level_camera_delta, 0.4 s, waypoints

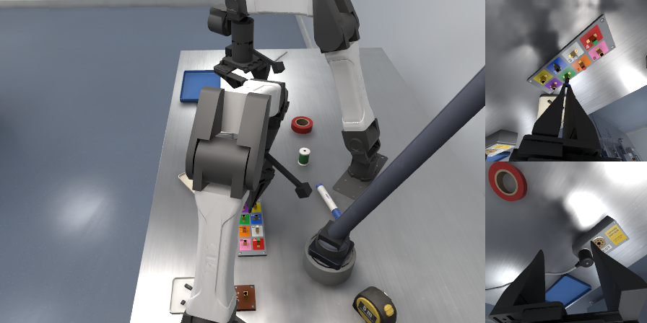R 33 572 947, -1 100 0, -64 0 -77, 75. L 19 631 589, -29 96 -2, -72 -23 -65, 5. Camera 687, 0 66 76, 100 0 0

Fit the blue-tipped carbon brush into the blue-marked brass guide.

L505502501491531500495
